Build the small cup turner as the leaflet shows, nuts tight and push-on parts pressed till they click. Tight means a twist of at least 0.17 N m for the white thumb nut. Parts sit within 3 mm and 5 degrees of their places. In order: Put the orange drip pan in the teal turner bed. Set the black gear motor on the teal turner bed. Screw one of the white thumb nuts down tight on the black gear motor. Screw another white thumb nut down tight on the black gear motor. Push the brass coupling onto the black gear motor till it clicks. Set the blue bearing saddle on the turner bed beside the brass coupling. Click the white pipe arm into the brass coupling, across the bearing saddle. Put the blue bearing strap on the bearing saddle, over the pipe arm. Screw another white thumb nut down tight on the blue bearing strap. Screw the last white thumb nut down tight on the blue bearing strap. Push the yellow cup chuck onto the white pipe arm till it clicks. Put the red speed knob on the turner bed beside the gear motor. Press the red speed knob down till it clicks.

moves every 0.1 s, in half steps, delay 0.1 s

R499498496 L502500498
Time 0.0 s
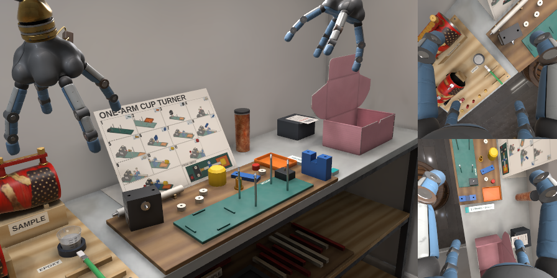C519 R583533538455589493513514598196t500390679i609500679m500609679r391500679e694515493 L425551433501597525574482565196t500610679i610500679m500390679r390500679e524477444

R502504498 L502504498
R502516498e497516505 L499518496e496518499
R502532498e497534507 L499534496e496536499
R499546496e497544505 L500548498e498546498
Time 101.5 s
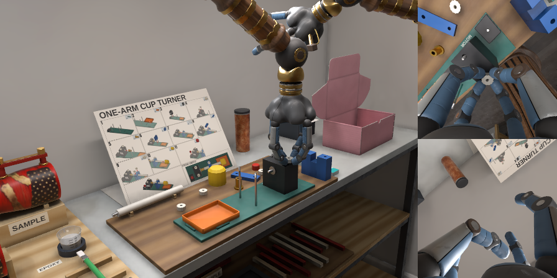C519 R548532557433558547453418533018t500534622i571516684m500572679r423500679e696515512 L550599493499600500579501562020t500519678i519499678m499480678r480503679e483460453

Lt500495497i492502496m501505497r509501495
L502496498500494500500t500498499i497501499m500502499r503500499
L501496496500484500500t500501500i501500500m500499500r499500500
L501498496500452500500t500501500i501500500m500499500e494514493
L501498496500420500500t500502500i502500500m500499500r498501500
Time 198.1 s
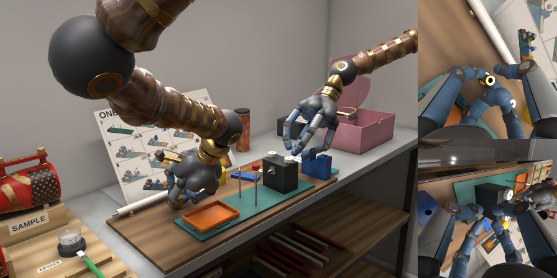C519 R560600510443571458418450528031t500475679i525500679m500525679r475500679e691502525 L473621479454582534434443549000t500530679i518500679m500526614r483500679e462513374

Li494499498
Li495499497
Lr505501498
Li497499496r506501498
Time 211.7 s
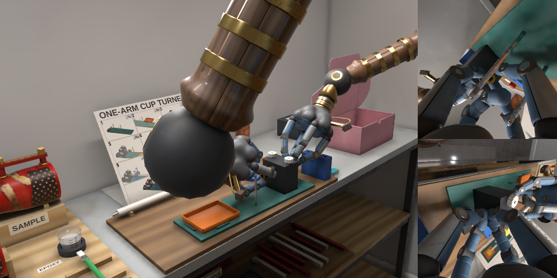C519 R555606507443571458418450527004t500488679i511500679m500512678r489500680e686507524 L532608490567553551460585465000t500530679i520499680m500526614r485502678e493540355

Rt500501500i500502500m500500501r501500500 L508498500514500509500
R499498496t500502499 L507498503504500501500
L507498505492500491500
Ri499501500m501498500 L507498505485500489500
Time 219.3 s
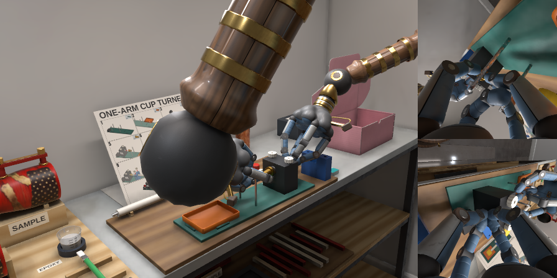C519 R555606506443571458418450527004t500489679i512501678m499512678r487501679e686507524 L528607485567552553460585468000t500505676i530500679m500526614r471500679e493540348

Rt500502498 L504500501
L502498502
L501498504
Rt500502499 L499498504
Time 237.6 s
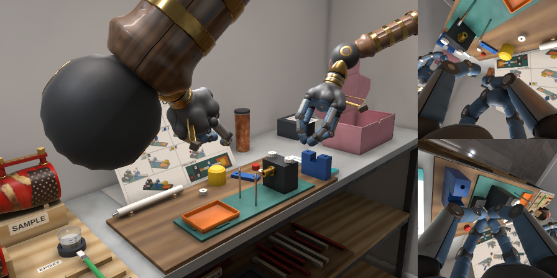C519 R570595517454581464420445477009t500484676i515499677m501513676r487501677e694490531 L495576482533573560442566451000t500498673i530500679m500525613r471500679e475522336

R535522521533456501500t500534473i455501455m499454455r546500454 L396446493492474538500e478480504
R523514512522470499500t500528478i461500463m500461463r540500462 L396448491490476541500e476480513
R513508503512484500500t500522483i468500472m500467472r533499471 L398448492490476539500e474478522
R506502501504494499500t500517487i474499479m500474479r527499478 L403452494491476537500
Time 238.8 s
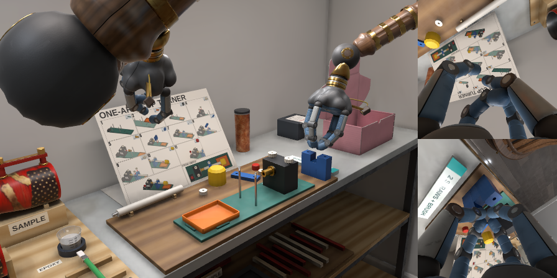C519 R577601522464588470432453443005t500487675i513497675m501511674r489499676e690483536 L455557480476582552438528427000t500498673i530500679m500525613r471500679e464512340

Rt500533475i457501459m500457460r544500458
Rt500525481i465501469m499465470r535500468 L502500498
Rt500519486i472501477m499473478r528500477
Rt500514490i479501484m498480485r521501484 L502500498
Rt500508494i487502491m498487491r513501491
Rt500502498i495502497m498495497r505501497
Rt500506497i519502504m498520505r482501504
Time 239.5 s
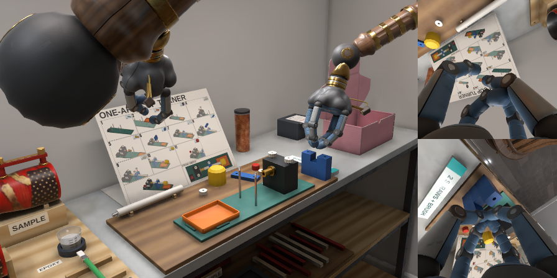C519 R577601522464588470432453443000t500489674i511498674m502508673r490500675e690483536 L455557480476582552438528427000t500498673i530500679m500525613r471500679e464512340

Rt500523480i515502500m499515500r485501501
Rt500529470i514501500m499514500r486500501
Rt500525470i516500501m500515501r487500500
Rt500518475i518500503m500518503r485499501
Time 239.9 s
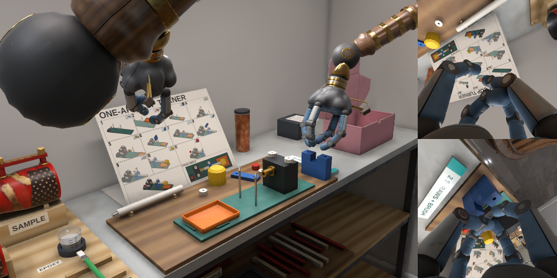C519 R577601522464588470432453443000t500514650i527500675m500524674r475501676e690483536 L455557480476582552438528427000t500498673i530500679m500525613r471500679e464512340

Rt500515481i519500503m500519503r484499502
Rt500509484i519500503m500519503r482500503
Ri519500502m500519502r482500502
Rt500502494i516500500m500516501r483500501
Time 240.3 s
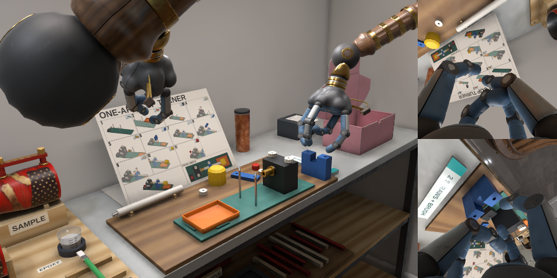C519 R577601522464588470432453443000t500532625i550500679m500548678r455500679e690483536 L455557480476582552438528427000t500498673i530500679m500525613r471500679e464512340

Ri510500500r485500500
hold
Rt500501500i501500500m500501500r496500500
Rt500501501
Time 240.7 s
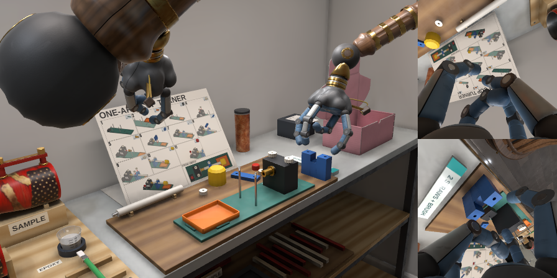C519 R577601522464588470432453443007t500534621i563500679m500560679r438500679e690483536 L455557480476582552438528427000t500498673i530500679m500525613r471500679e464512340

R502502498
R502512498
R504522497
R504534497
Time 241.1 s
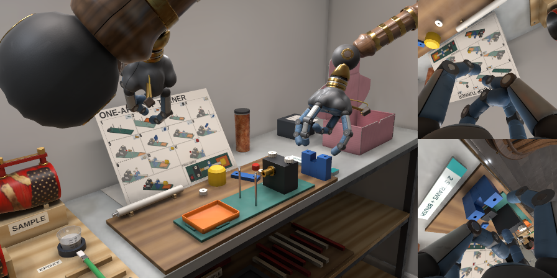C519 R577602522464588470432453443006t500535622i562500679m500560679r438500679e690485535 L455557480476582552438528427000t500498673i530500679m500525613r471500679e464512340

R502538498
R501528496
R502514498500500500500
L502498498
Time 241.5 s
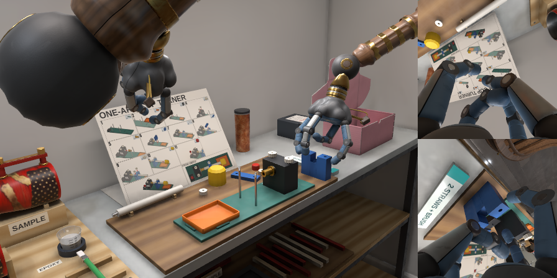C519 R577609521464588470432453443006t500535622i562500679m500560679r438500679e689489534 L455557480476582552438528427000t500498673i530500679m500525613r471500679e464512340

hold
hold
hold
Ri484500500r516500500
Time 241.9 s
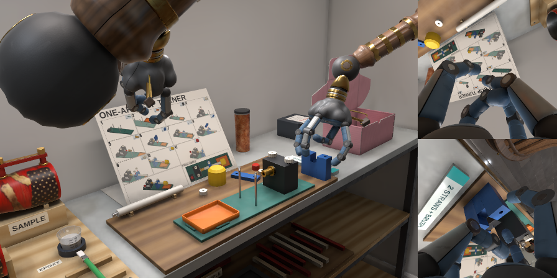C519 R577610521464588470432453443006t500535622i562500679m500560679r438500679e689489534 L455557480476582552438528427000t500498673i530500679m500525613r471500679e464512340

hold
Ri486500500r514500500
Ri487500499r512500499
Ri482500497r518499496
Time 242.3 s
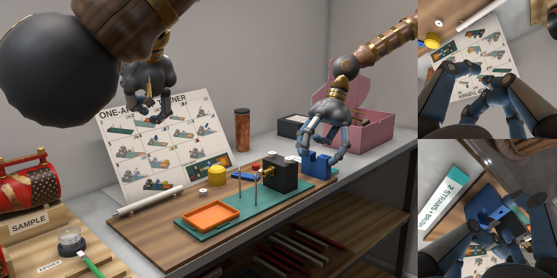C519 R577609522464588470432453443006t500535622i553500680m500560679r448500680e689489534 L455557480476582552438528427000t500498673i530500679m500525613r471500679e464512340

Ri479500495r522499494
Ri477500493r523499493
hold
Ri477499493
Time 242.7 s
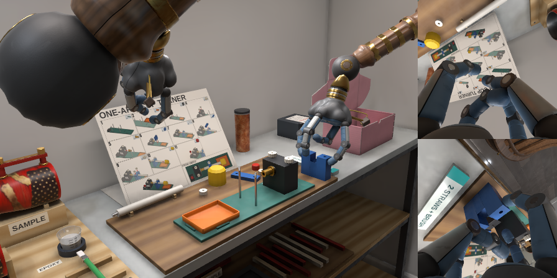C519 R577609522464588470432453443006t500535622i552500681m500560679r448500681e689489534 L455557480476582552438528427000t500498673i530500679m500525613r471500679e464512340

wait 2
R500492498
R500480498
R495456495
R489434488
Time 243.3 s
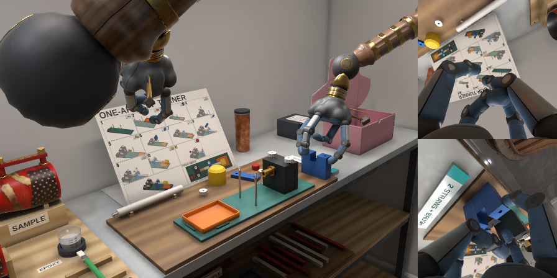C519 R577607522464588470432453443006t500535622i552499681m500560679r448499681e690487534 L455557480476582552438528427000t500498673i530500679m500525613r471500679e464512340

R475418479e492456522
R459410468e479458527
R444414456500500500500e465468528
R434424448e452482526
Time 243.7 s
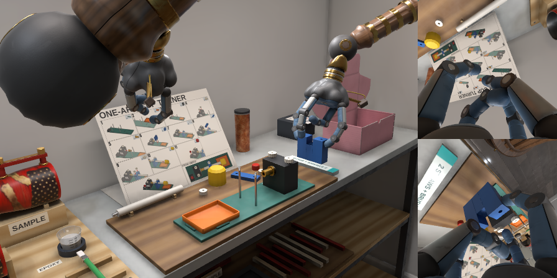C519 R570589517464589470432454443006t500535622i552499681m500560679r448499681e687478539 L456557480476582552438528427000t500498673i530500679m500525613r471500679e464512340

R425434442e438492527
R422440439e430500525
R417448435e421508523
R415456434e412514518
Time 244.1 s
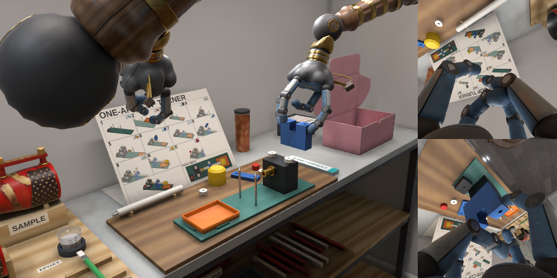C519 R553575504464589470432454443006t500535622i552499681m500560679r448499681e672477545 L455557480476582552438528427000t500498673i530500679m500525613r471500679e464512340

R414466432e405520514
R412474432500502502500e402524508
R415492434e396532499
R418510437e400538492
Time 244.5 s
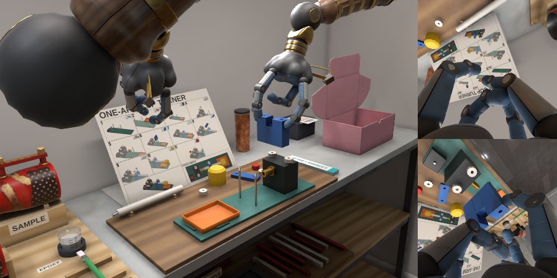C519 R534569490464589471432454444006t500535622i552499681m500560679r448499681e651482547 L455557480476582552438528427000t500498673i530500679m500525613r471500679e464512340

R434532448e415542485
R453548461
R475544479
R492532491
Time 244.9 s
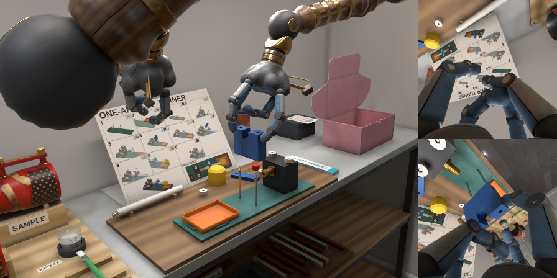C519 R521576480464589471431454444006t500535622i552499681m500560679r448499681e638489544 L455558480476582552438529427000t500498673i530500679m500525613r471500679e464512340

R502516500
hold
hold
hold
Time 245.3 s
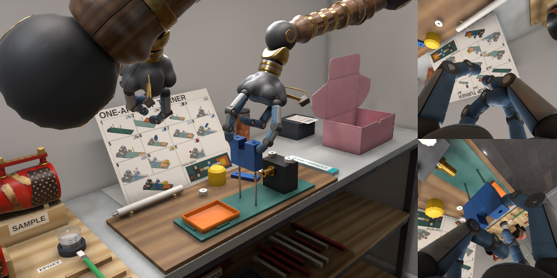C519 R519580480464588471432453444006t500535622i552499681m500560679r448499681e637492543 L455557480476582552438529427000t500498673i530500679m500525613r471500679e464512340

hold
hold
R504498499
R506496501
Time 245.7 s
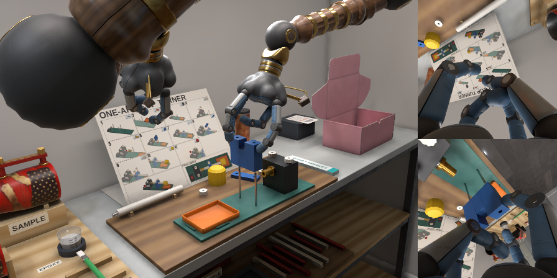C519 R519580480464588471432453444006t500535622i552499681m500560679r448499681e637492543 L455557480476582552438529427000t500498673i530500679m500525613r471500679e464512340

hold
R504498499
hold
hold
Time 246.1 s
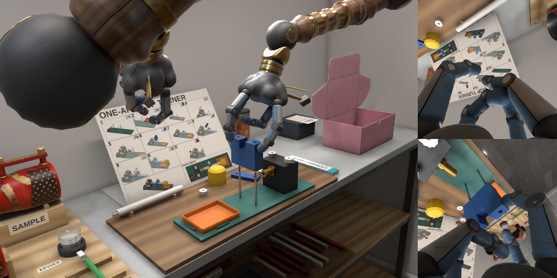C519 R520580480464588471432453444006t500535622i552499681m500560679r448499681e637492543 L455557480476582552438529427000t500498673i530500679m500525613r471500679e464512340

R502498498500502498500
R503498495
R503504495
R504508499
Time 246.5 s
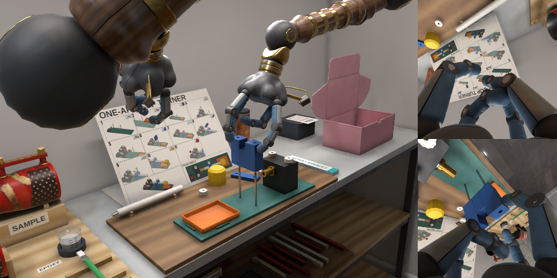C519 R520581479464589471431454444006t500535622i552499681m500560679r448499681e636492543 L455557480476582552438529427000t500498673i530500679m500525613r471500679e464512340

R502506500
hold
hold
R504498499
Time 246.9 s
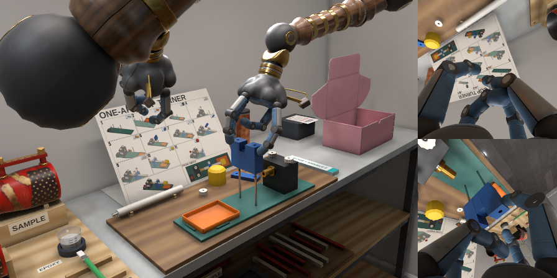C519 R520582479464589471431454444006t500535622i552499681m500560679r448499681e636493542 L455557480476582552438529427000t500498673i530500679m500525613r471500679e464512340

hold
R504500499
R504504499498500502500
R504506499
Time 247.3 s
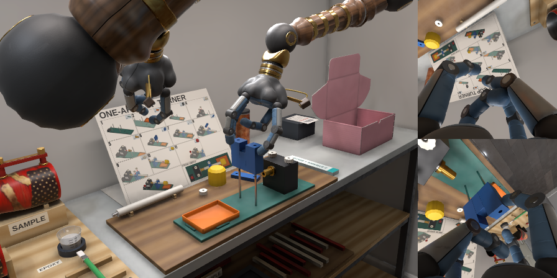C519 R520582479464589471431454445006t500535622i552499681m500560679r448499681e637493542 L455557480476582552438529427000t500498673i530500679m500525613r471500679e464512340

R504504499
R502504500
R502504500
hold
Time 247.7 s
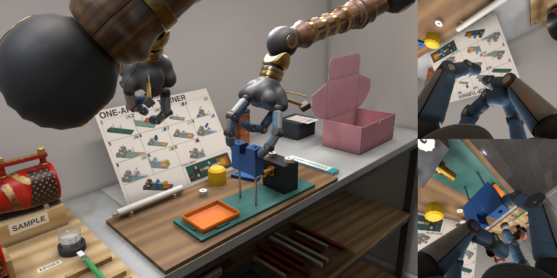C519 R520584479463588470431453445006t500535622i552499681m500560679r448499681e637494542 L455557480476582552438529427000t500498673i530500679m500525613r471500679e464512340

hold
hold
hold
R502506500
R502516500
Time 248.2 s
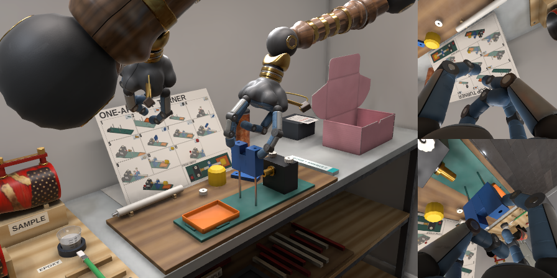C519 R520584479463588470431453445006t500535622i552499681m500560679r448499681e637494542 L455557480476582552438529427000t500498673i530500679m500525613r471500679e464512340

R504528499
R504536499
R502542500
R502546500e492518489
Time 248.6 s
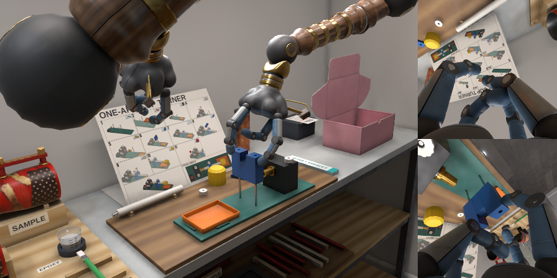C519 R520591479463588470431453445006t500535622i552499681m500560679r448499681e637499539 L455557480476582552438529427000t500498673i530500679m500525613r471500679e464512340

R504546499e492516489
R504542499e494518489
R504536501e494518489
R502530502e494514491
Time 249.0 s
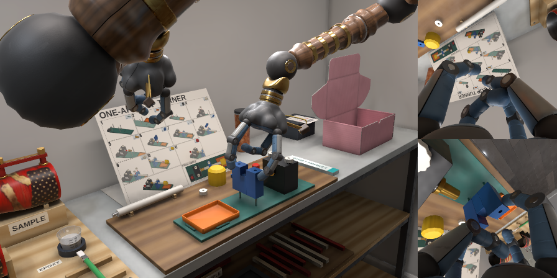C519 R520602479464588470431453445006t500535622i552499681m500560679r448499681e636503537 L455558480476582552438529427000t500498673i530500679m500525613r471500679e464512340

R502522500e494510493
R504514499
R504508499
R502504500
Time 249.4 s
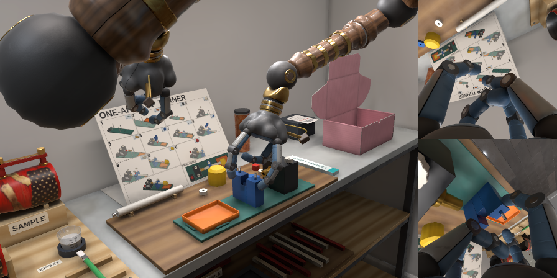C519 R520606479463588470431453445006t500535622i552499681m500560679r448499681e636504536 L455557480476582552438529427000t500498673i530500679m500525613r471500679e464512340

hold
hold
hold
Ri510500500r490500500
Ri516500500r484500500
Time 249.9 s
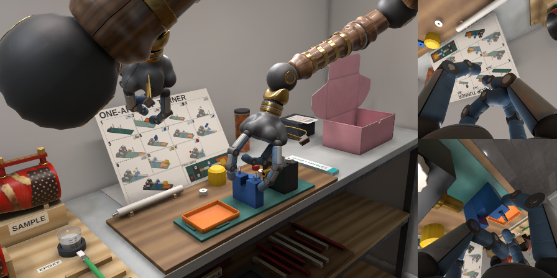C519 R520607479463588470431453445006t500535622i552499681m500560679r448499681e635505536 L455557480476582552438529427000t500498673i530500679m500525613r471500679e464512340

Ri518500500r482500500
Ri510500499r490500499
Ri499501499r501501499
R502500500i494501499r505501499
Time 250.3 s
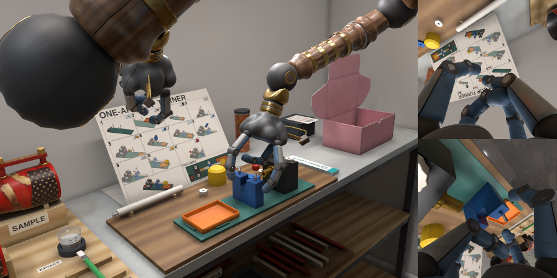C519 R520607479463588470431453445006t500535622i568499680m500560679r432499680e635505536 L455557480476582552438529427000t500498673i530500679m500525613r471500679e464512340

Ri495501499r505501499
hold
hold
Lt500513500i507500500m500497513r492500500
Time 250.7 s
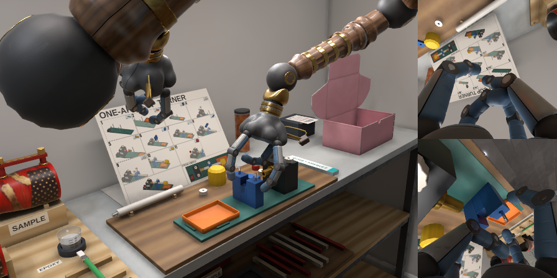C519 R520607479463588470431453445006t500535622i563500679m500560679r437500679e635505536 L455557480476582552438529427000t500498673i530500679m500525613r471500679e464512340

Lt500514501m500492519
Lt500515501m500491519
Lt500520503m500489518
Lt500523505m500488518
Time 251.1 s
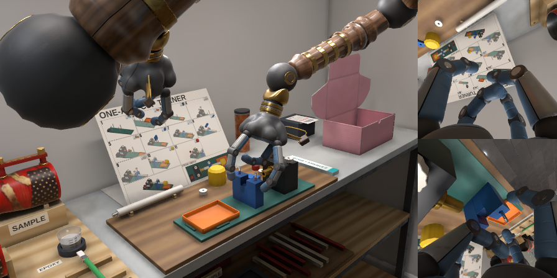C519 R520607479463588470431453445006t500535622i562500679m500560679r437500679e635505536 L455557480476582552438529427000t500517675i537500679m500516635r463500679e464512340

Lt500520504m500487517
Lm500485516
Lm500484516
Lm500483514
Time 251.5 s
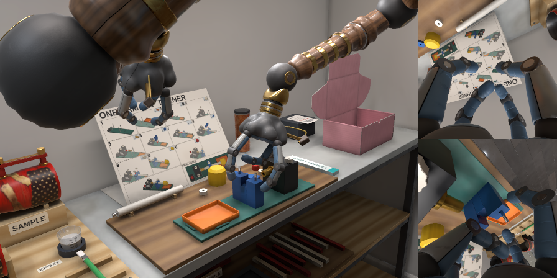C519 R520607479463588470431453445006t500535622i562500679m500560679r437500679e635505536 L455557480476582552438529427016t500537679i537500679m500501654r463500679e464512340

Lm500481513
Lm500480512
Lm500479511
Lm500483508
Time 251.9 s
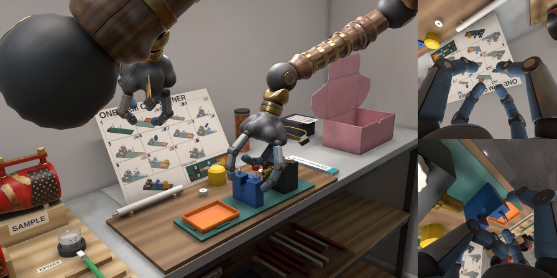C519 R520607479463588470431453445006t500535622i562500679m500560679r437500679e635505536 L455557480476582552438529427043t500537679i537500679m500475673r463500679e464512340

Lm500488506
L504498501
L504496501
hold
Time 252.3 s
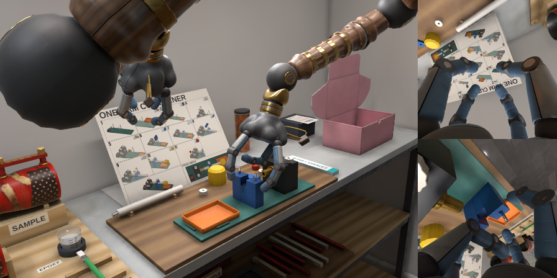C519 R520607479463588470431453445006t500535622i562500679m500560679r437500679e635505536 L455557480476582552438529427055t500537679i537500679m500463679r463500679e464512340

hold
hold
R504486497 L507514505497496496500
R506472499 L510536510492490489500
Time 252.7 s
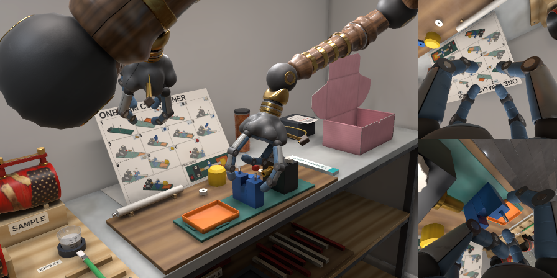C519 R520606479463588470431453445006t500535622i562500679m500560679r437500679e636504536 L456558480477583551439529426055t500537679i537500679m500463679r463500679e464513341

R507452507502500502500 L514564520486480480500
R510434518502502502500 L516586529481472475500
R518424537507506505500 L521600534476468474500
R527424560514508509500 L521606534474466475500e513524603
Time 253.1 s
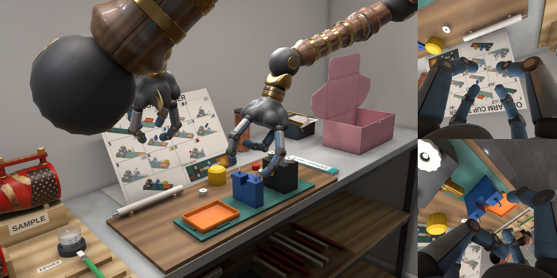C519 R521595482462588473431453445006t500535622i562500679m500560679r437500679e639501538 L458574485483591538456527414055t500537679i537500679m500463679r463500679e466518351

R532430575521512514500 L523608534472466475500
R535434583526516517500 L523606532473466477500
R537438588526518517500 L523602530472466481500
R535442591524516517500 L518594529474468485500
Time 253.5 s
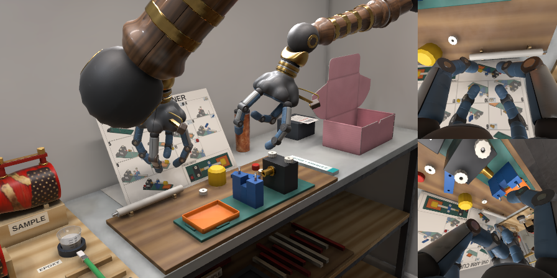C519 R528580500451587492430455444006t500535622i562500679m500560679r437500679e655494541 L463598491494599514484513402055t500537679i537500679m500463679r463500679e470523374

R536446593524516516500 L515570521481474490500
R536448593526516515500e575490487 L507544513489484494500e510492559
R536450593526516517500e574494481 L501520506496492499500
R536452593526516517500 L500504500498498500500
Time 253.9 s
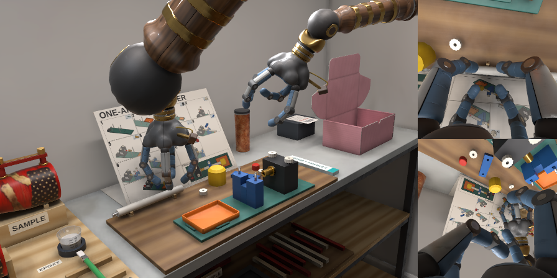C519 R536567524440579516429457445006t500535622i562500679m500560679r437500679e678491537 L466613496500600500502500400055t500537679i537500679m500463679r463500679e475523393

R536454593528518517500
R536458595528518519500
R534468593528518519500
R532480585526516517500
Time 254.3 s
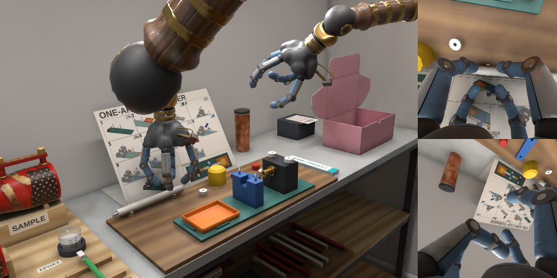C519 R543558543435567536427458445006t500535622i562500679m500560679r437500679e690494531 L466612495500600500502500400055t500537679i537500679m500463679r463500679e475523393

R523492563519512510500
R514502540509506506500
R506502517505502503500
hold
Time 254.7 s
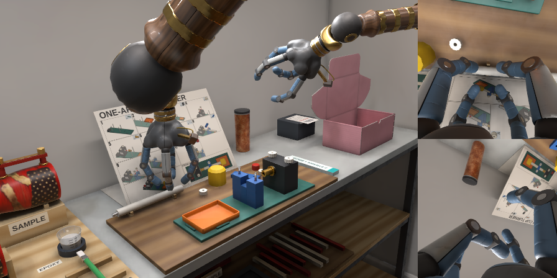C519 R548557557433557547427459445006t500535622i562500679m500560679r437500679e698500523 L466612496500600500502500400055t500537679i537500679m500463679r463500679e475523393

L499498496
hold
hold
hold
